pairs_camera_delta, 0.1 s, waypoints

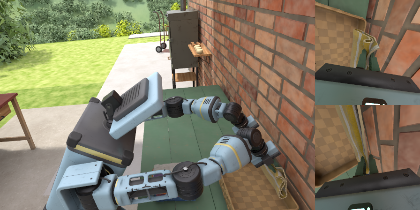R 493 263 969, 67 67 33, 74 -60 -30, 10. L 489 170 1153, 67 66 34, 74 -60 -29, 10. Base. Camera 1717, -9 -89 -45

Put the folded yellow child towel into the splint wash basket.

R: position x=+22 y=+27 z=+12 rotation rx=-0.1 ry=-0.2 rz=+0.2 grip=-4 | L: position x=+23 y=+27 z=+13 rotation rx=+0.1 ry=-0.1 rz=+0.1 grip=-5 | base forward=+0 left=+0 turn_left=+0.0
